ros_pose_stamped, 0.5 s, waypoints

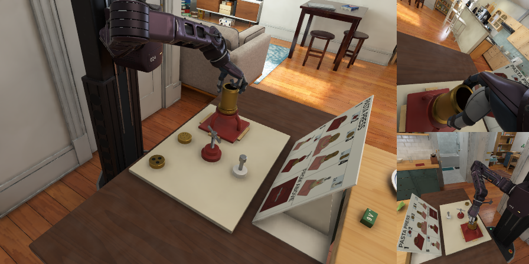R 459 -89 1016, 0 -1 -100, 87 49 -1, 61, tips 12 3 105, 20 76 105, 6 76 106, -8 34 55, -18 32 49. Base. Camera 620 -891 1449, -25 75 -61, 93 36 7
pose: {position: {x: 0.4589, y: -0.0890, z: 1.0161}, orientation: {x: 0.507, y: 0.862, z: -0.005, w: 0.001}}
gripper: {position: 0.0609}
thumb: {thumb_x: 0.0124, thumb_y: 0.0027, thumb_z: 0.1048}
index: {index_x: 0.0203, index_y: 0.0760, index_z: 0.1055}
middle: {middle_x: 0.0055, middle_y: 0.0763, middle_z: 0.1058}
ring: {ring_x: -0.0080, ring_y: 0.0342, ring_z: 0.0546}
little: {little_x: -0.0176, little_y: 0.0322, little_z: 0.0493}
base: {forward: 0.0000, left: 0.0000, turn_left: 0.000}

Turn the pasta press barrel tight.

pose: {position: {x: 0.4607, y: -0.0897, z: 1.0165}, orientation: {x: 0.045, y: 0.999, z: -0.004, w: 0.001}}
gripper: {position: 0.0608}
thumb: {thumb_x: 0.0123, thumb_y: 0.0030, thumb_z: 0.1048}
index: {index_x: 0.0203, index_y: 0.0758, index_z: 0.1055}
middle: {middle_x: 0.0056, middle_y: 0.0761, middle_z: 0.1058}
ring: {ring_x: -0.0080, ring_y: 0.0342, ring_z: 0.0551}
little: {little_x: -0.0176, little_y: 0.0332, little_z: 0.0503}
base: {forward: -0.0002, left: -0.0001, turn_left: 0.000}
